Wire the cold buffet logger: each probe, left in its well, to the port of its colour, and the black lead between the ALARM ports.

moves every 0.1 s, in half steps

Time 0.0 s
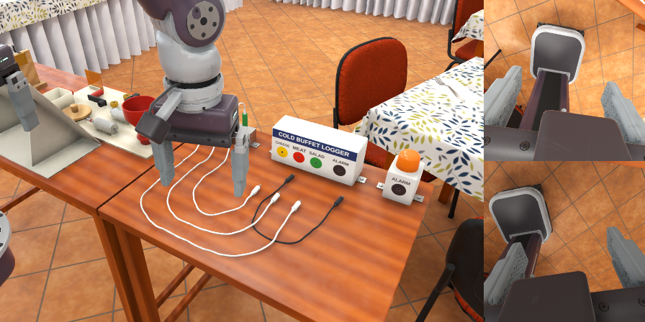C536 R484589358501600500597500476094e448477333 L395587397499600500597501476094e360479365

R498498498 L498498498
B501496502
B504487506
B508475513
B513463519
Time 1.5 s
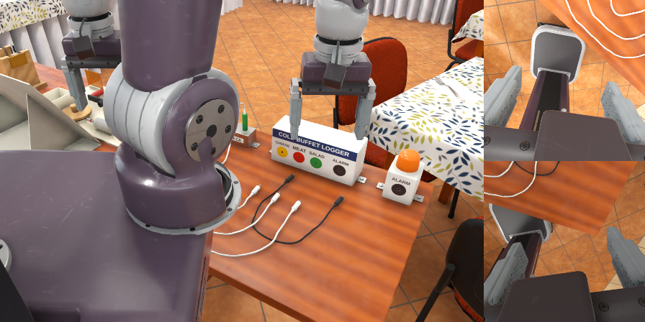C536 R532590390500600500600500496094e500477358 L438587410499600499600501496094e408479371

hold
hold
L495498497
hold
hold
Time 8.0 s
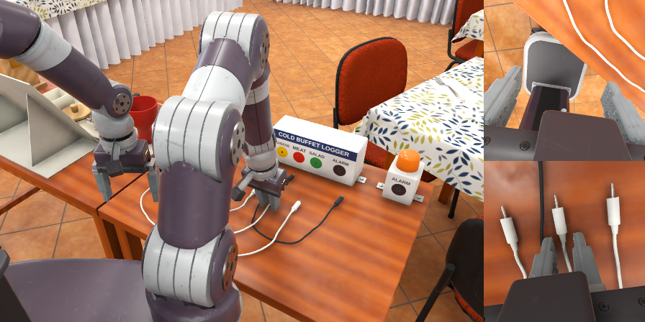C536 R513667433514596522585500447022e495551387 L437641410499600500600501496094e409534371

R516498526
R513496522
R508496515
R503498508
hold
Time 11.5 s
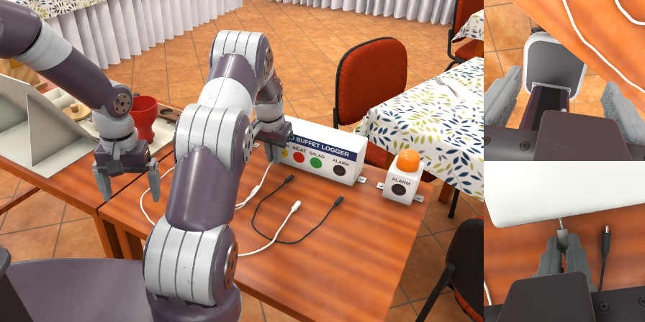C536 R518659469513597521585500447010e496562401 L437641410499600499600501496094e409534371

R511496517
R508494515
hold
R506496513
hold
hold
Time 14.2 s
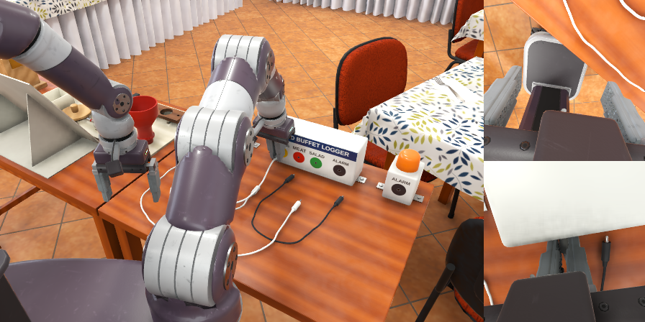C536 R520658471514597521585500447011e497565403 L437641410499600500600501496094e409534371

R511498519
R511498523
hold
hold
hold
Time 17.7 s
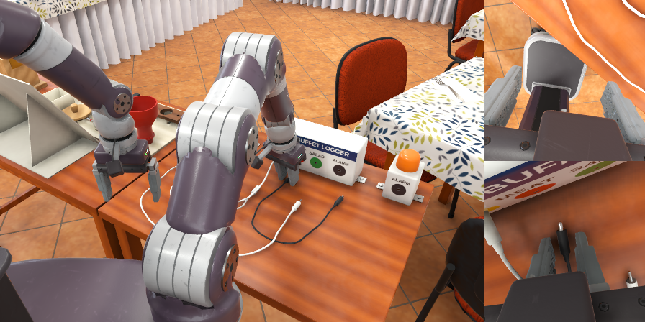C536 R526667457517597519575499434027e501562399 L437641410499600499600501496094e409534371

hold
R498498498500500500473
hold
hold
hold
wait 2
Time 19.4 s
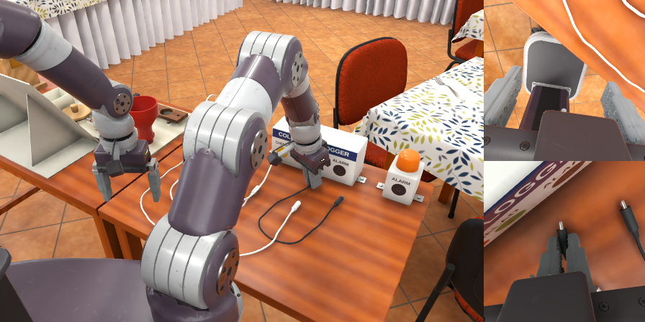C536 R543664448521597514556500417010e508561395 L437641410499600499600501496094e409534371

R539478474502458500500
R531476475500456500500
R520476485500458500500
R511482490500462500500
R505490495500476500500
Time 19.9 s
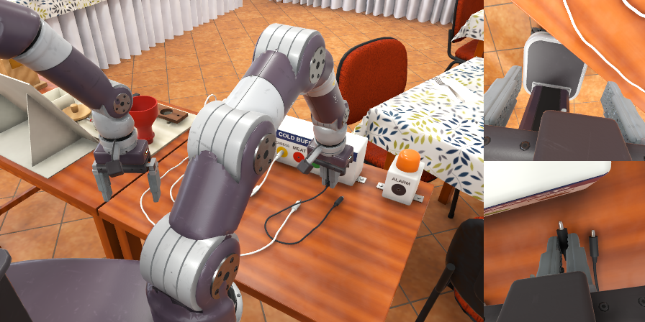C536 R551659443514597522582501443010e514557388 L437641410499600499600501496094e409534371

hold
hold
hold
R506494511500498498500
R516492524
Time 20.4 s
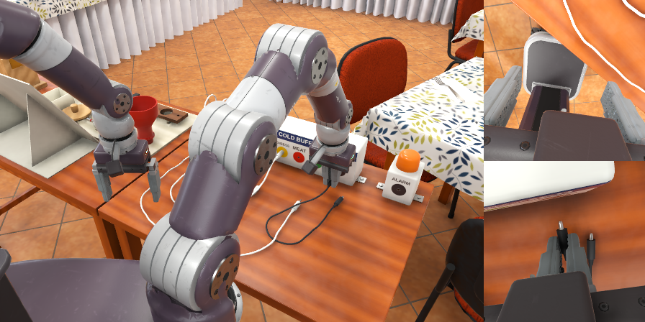C536 R552659444514597522585500447010e515557388 L437641410499600499600501496094e409534371

R516494526
R511496519
R508496515
R508498513
hold
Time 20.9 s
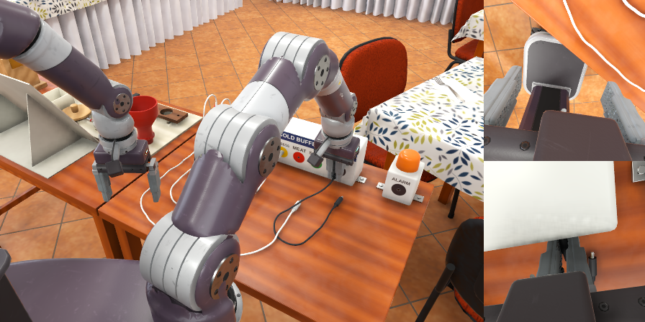C536 R555658449514597521585500447010e517561391 L437641410499600500600501496094e409534371

hold
hold
R503498510
R508498515
R509498517
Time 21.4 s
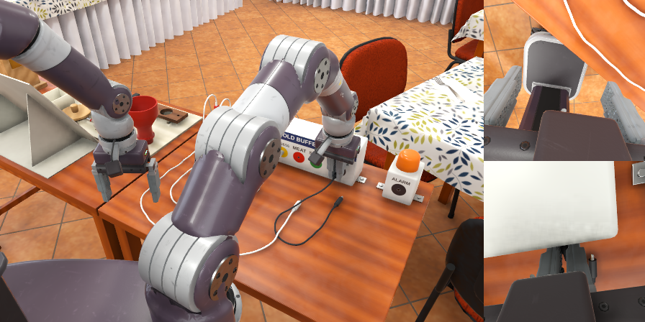C536 R556659450513597521585500447010e517562392 L437641409499600500600501496094e409534371

R511498521
hold
hold
hold
R503496506
R497496496
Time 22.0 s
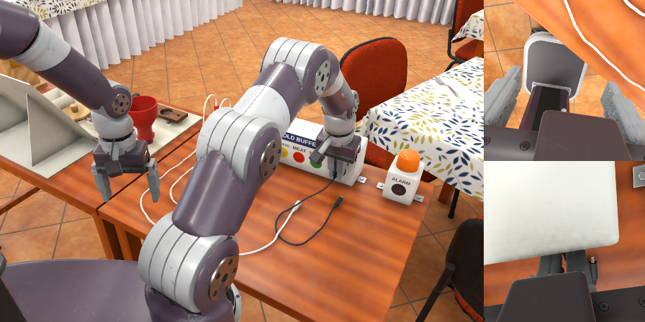C536 R556659451513597520585500447010e517563392 L437641409499600500600501496094e409534371

R495496495
hold
R495494497
hold
hold
R498494498
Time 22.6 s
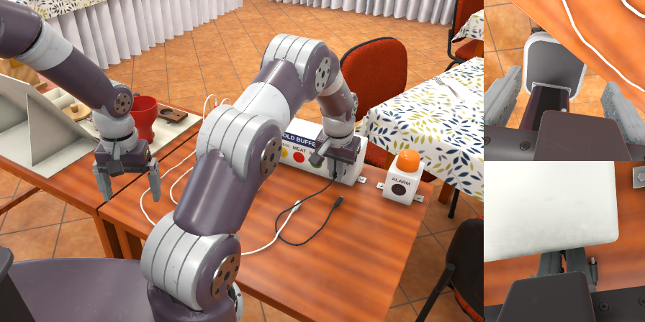C536 R556659451514597522585500447010e517561391 L437641410499600499600501496094e409534371

R498494500500500500517
R498494502
hold
hold
R497494494
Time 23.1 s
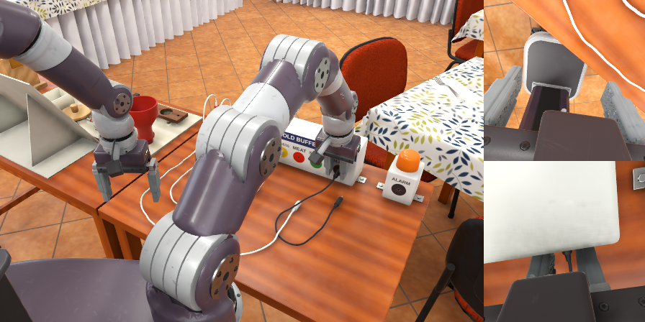C536 R556658451514597522585500447027e517562392 L437641410499600499600501496094e409534371

R483470482
R463448467
R432456448
R407480431
R395498423500502500500
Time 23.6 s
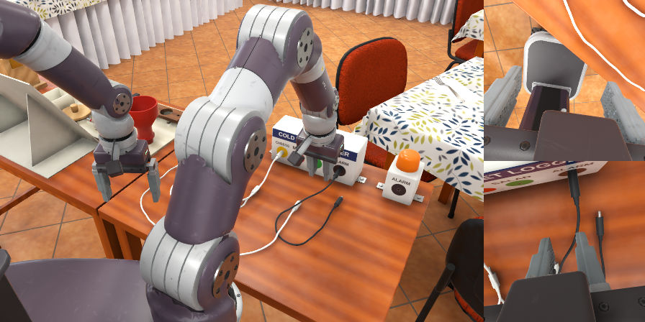C536 R541651439515596523585500447027e508549384 L437641410499600499600501496094e409534371

R398508424
R421524443
R448534463e487498508 Le500502500
R473526482
hold
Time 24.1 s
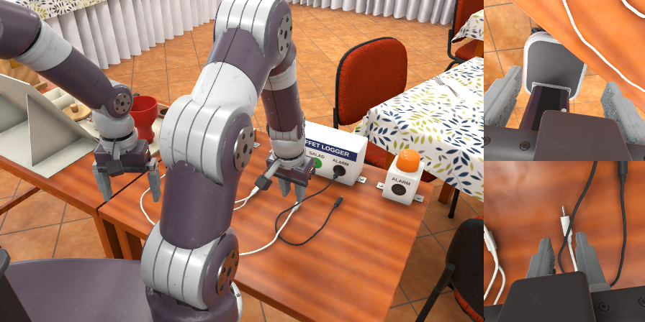C536 R526657429514596522584500446027e501543381 L437641410499600499600501496094e409534371

hold
hold
R515502494500500500473
R533510491
R541524490498498500500
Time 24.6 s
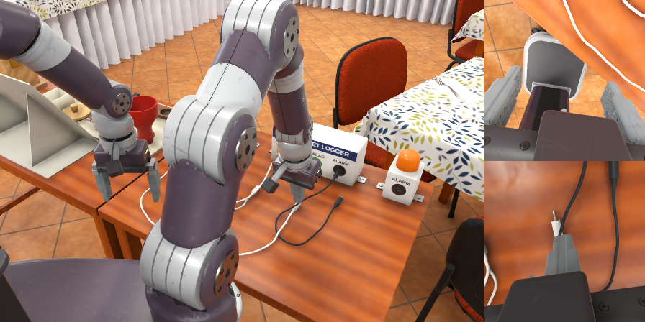C536 R531659428514597522585500447000e503545381 L437641410499600500600501496094e409534371

R541534492
R527536494
R512528500
R506516511
R506506523
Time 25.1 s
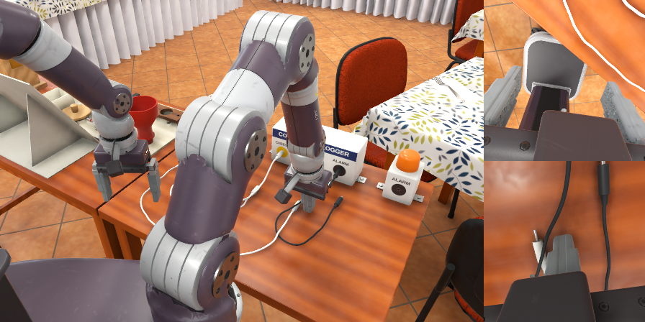C536 R536666429514597521585499447000e509551385 L437641410499600500600501496094e409534371

R507500531
R508498537
R502496538
R491498538
R481496533
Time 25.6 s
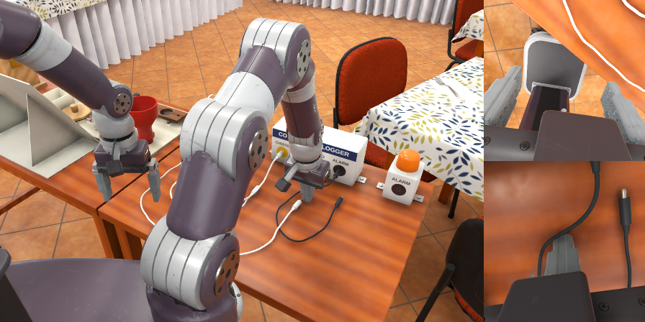C536 R536667439514597521585499447000e509555389 L437641410499600500600501496094e409534371

R476496526502498500526
hold
R498498498
hold
R501498496
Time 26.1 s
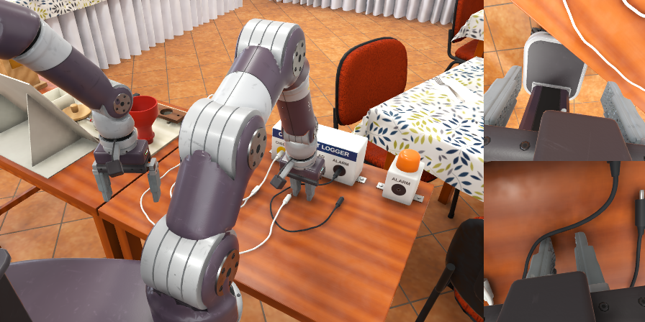C536 R534667441514597522585500448026e507555391 L437641410499600500600501496094e409534371

hold
hold
R491480493
R482462487500498500500
R460462476500496500500
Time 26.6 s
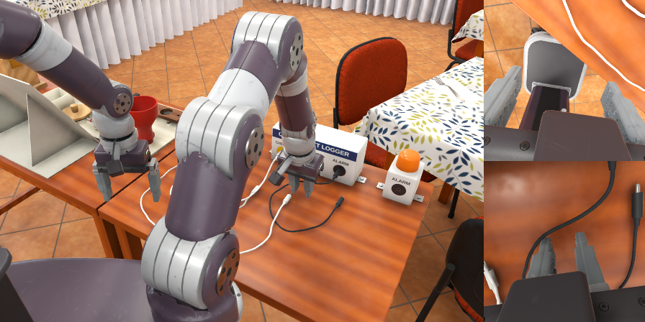C536 R532662439514597522586500449026e506552389 L437641410499600499600501496094e409534371

R441474470500494500500
R444484474
R461492482498496500500
R480496491
R491500495
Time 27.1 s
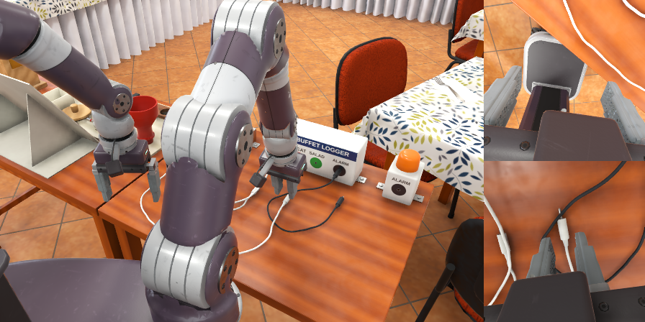C536 R522659434513597522588499452026e500546385 L437641410499600499600501496094e409534371

hold
hold
R492516489502500500496
R487534480
R487536484
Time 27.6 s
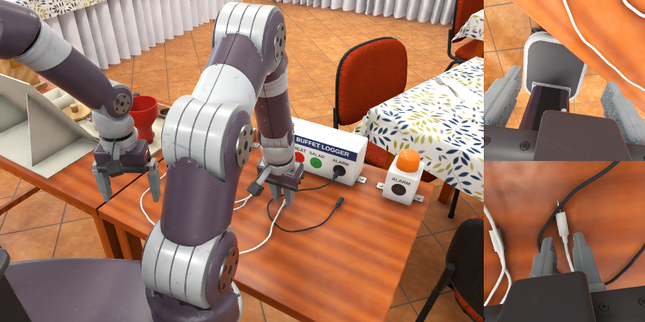C536 R520664432513597523588500452022e500548386 L437641410499600499600501496094e409534371

R493528493
R497516496
R500504500
R505498507
R508496515
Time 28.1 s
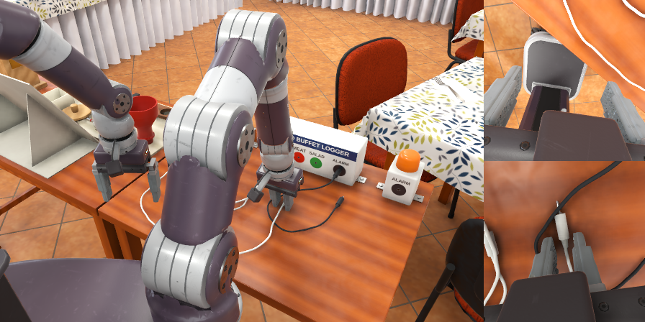C536 R521667433513597523588500452022e501551388 L437641410499600500600501496094e409534371

R509496519
R509498517
R505498509
hold
hold
R498496498500498500478
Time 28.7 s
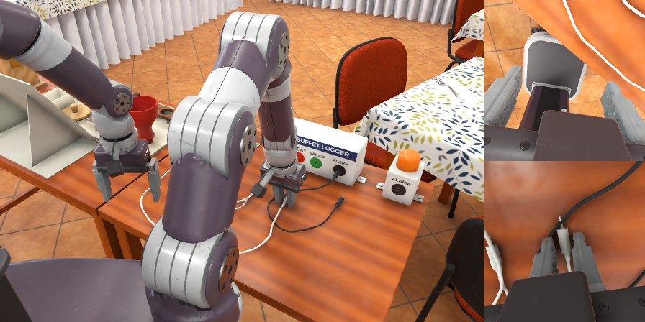C536 R523667436513597523588500452022e502552390 L437641410499600499600501496094e409534371

hold
hold
hold
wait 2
R495496491
R489494483
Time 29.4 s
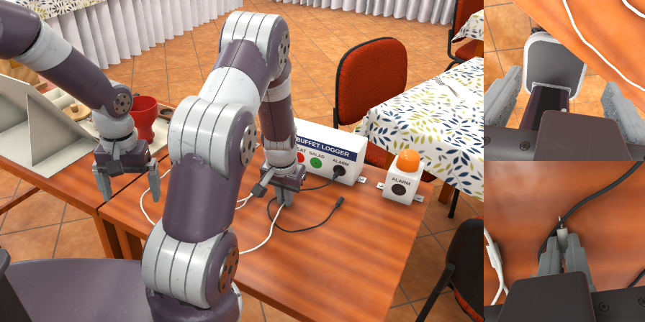C536 R522667435512597523588500452010e501552389 L437641410499600499600501496094e409534371

R486490476
R487484478
R492464487500502500500
R497446505
R504448540500504500500
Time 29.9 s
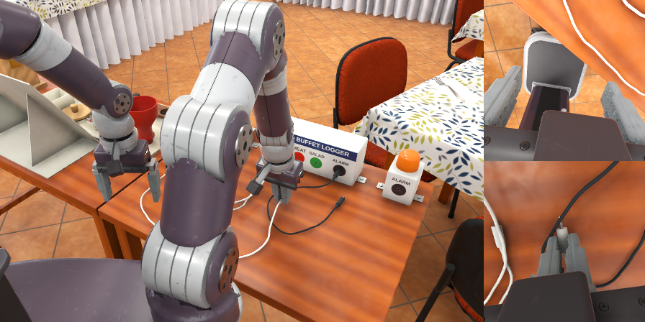C536 R520660432513596523588500452010e499546384 L437641410499600499600501496094e409534371

R511464575500506500500
R518486594500506500500
R522502596500506500500
R521512576502504500500
R518514550
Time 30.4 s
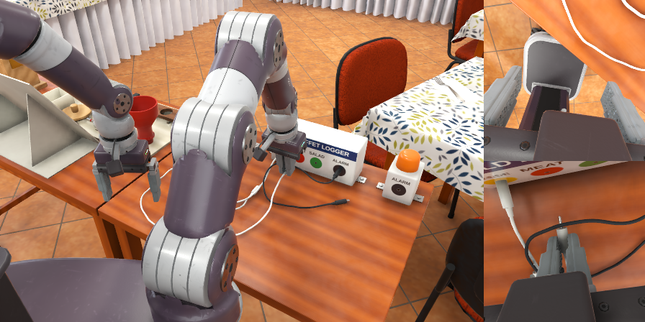C536 R525657454513597521585500447010e500554394 L437641410499600499600501496094e409534371

R511508523
hold
hold
R498498498
R498498498498500500500
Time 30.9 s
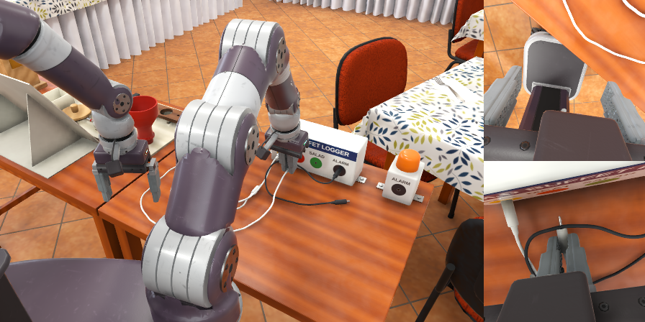C536 R526659457514597522585500447010e501557396 L437641410499600500600501496094e409534371

R495504495491500505500
R492510489483500511500
R487516482480500513500
R484518474478500513500
R479514465478500513500
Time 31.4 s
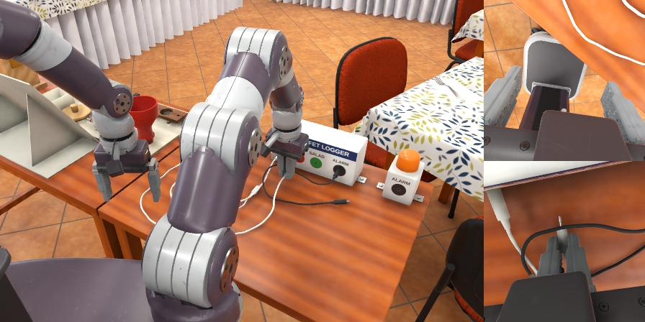C536 R524662454505600508585500447010e503561399 L437641410499600499600501496094e409534371

R473510457480500513500
R471504458485500510500
R474500461491500505500
R484498476494500503500
R495496491
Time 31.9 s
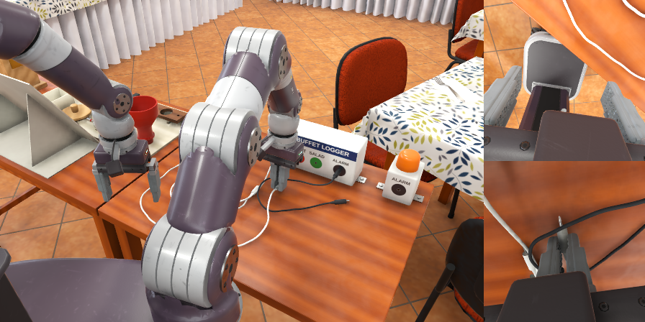C536 R519664445498600496585500447010e502560398 L437641410499600499600501496094e409534371

hold
hold
R492496489
R485492478
R482486474504500497500
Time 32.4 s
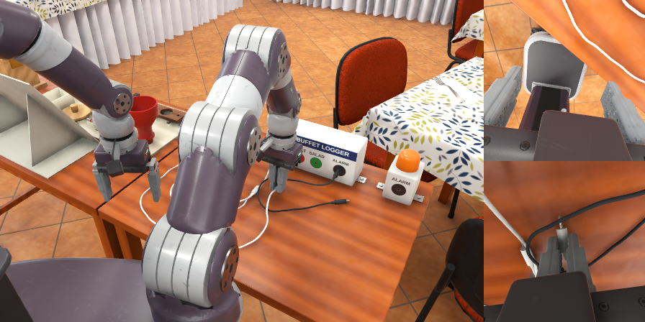C536 R517663443497600496585500447010e502559397 L437641410499600499600501496094e409534371

R484478476507500495500
R490470485513500490500
R495464497520500487500
R508468515524500484500
R519476532526500484500
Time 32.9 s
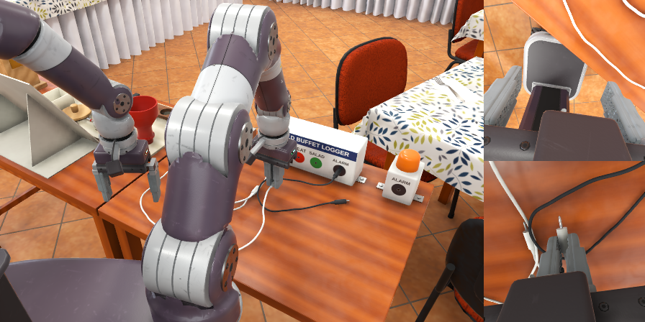C536 R516656441507599510585500447010e497549390 L437641410499600499600501496094e409534371

R529490548522500487500
R535502559515500490500
R535512557507500495500
R529514546
R521512529
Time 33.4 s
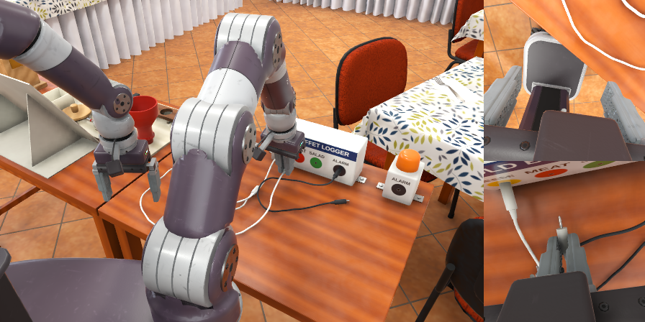C536 R524658455513597521585500447010e500555394 L437641410499600499600501496094e409534371

R511506517
R503500508
hold
hold
hold
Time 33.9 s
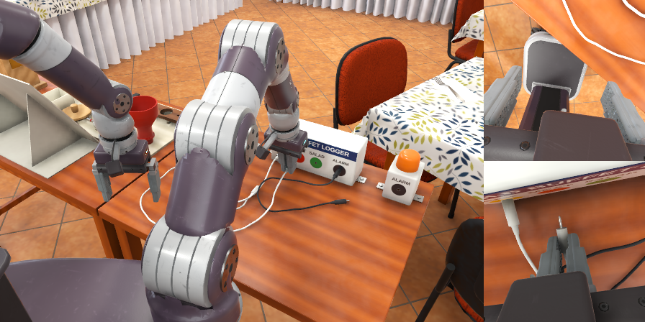C536 R526659457514597522585500447010e501557396 L437641410499600499600501496094e409534371

R508496513502500500500
R514496528
R514498528
R511498521
R510496515
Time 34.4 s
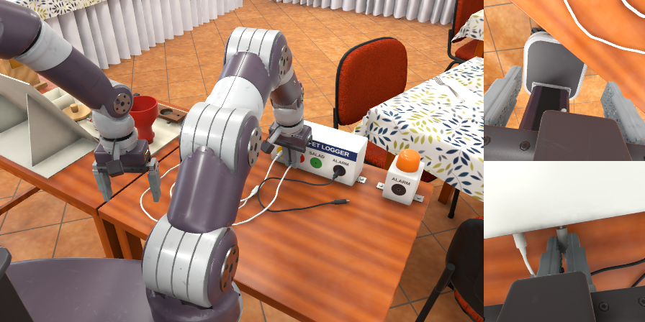C536 R529659463514597522585500447010e502560398 L437641410499600499600501496094e409534371

R508498511
R503496508
hold
hold
hold
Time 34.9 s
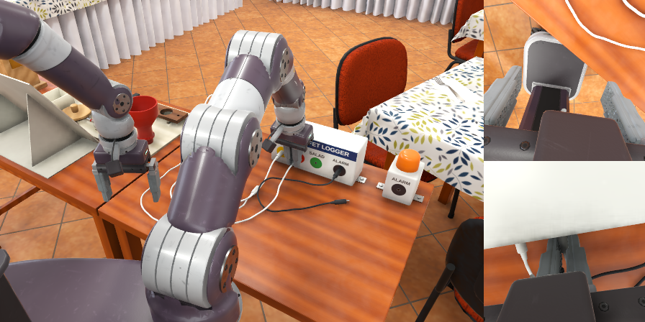C536 R530659464513597522585500447010e503562399 L437641410499600499600501496094e409534371

R505496509
R508496515
R511496519
R514498524
hold
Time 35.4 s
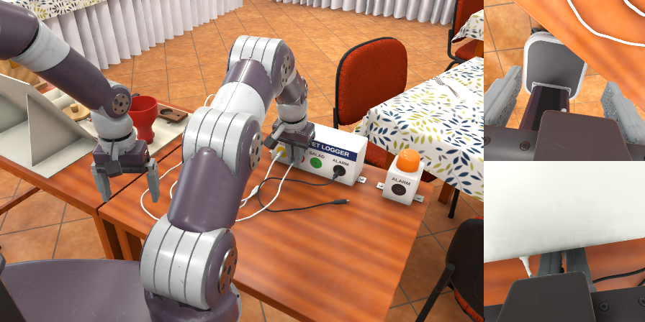C536 R531659466512597520585500447010e504565401 L437641409500600500600500496094e409534371

R509496517
hold
hold
R503496506
R497496496
R495496495
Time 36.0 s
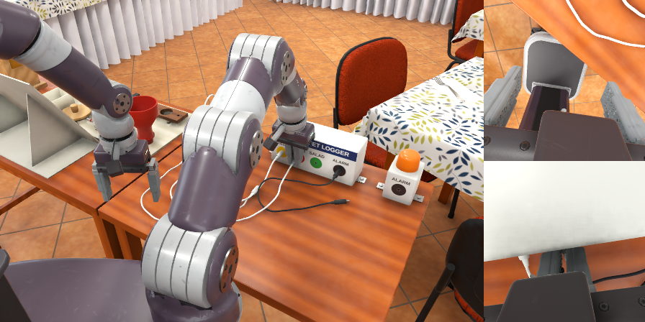C536 R531659466514597522585500447010e504563400 L437641410499600499600501496094e409534371

hold
hold
R498494498
R500494502500500500517
hold
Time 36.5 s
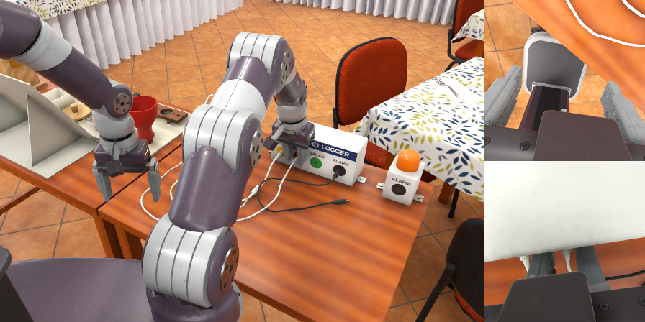C536 R531658466514597522585500447027e503563400 L437641410499600500600501496094e409534371

hold
hold
R497496496
R500474486500506500500
R504454473500514500500
R516458455500528500500
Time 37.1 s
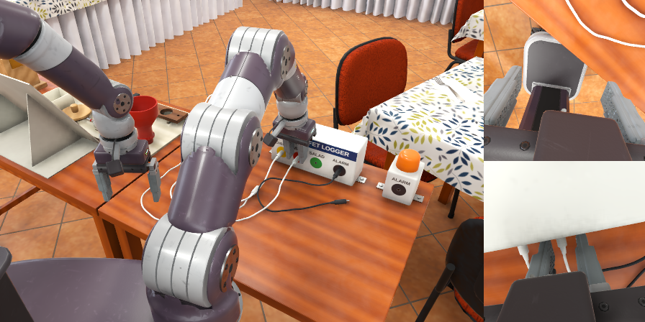C536 R532654464515597522582500443027e503559397 L437641410499600499600501496094e409534371

R530474441500542500500
R541488435500548500500
R545496433500550498500
R545500433498552498500
R543502435498550500500
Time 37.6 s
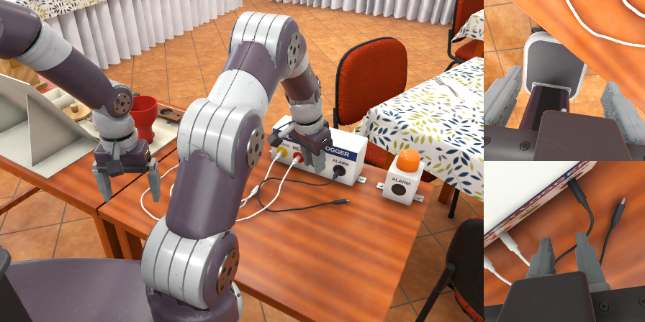C536 R542651447522597514552500414027e506552390 L437641410499600499600501496094e409534371

R543508435500550500500
R539514438500550498500
R530520457500540498500
R517524475500528500500
R506518489500516500500
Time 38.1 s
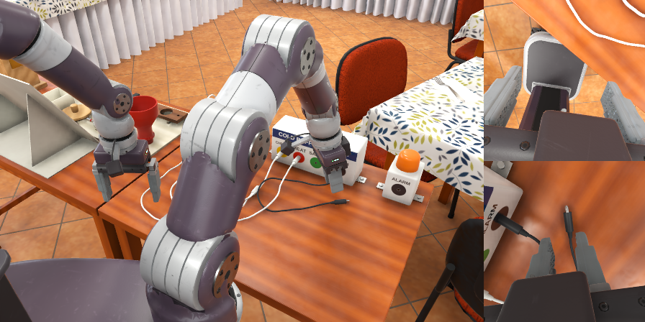C536 R551656435525597505515501401027e510553388 L437641410499600499600501496094e409534371

hold
hold
hold
hold
R506526497498500498493
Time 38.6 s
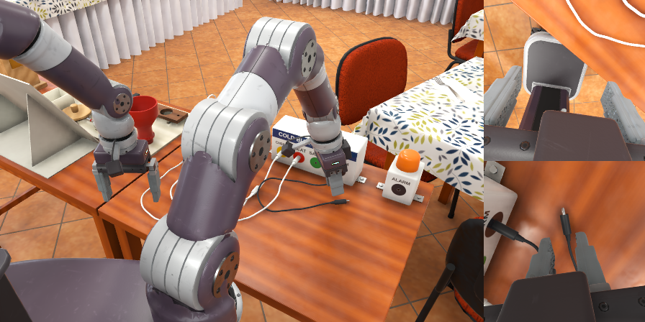C536 R552657434526597504513501401027e511554388 L437641410499600500600501496094e409534371

R513550494
R514550496
R508532499
R502516498
hold
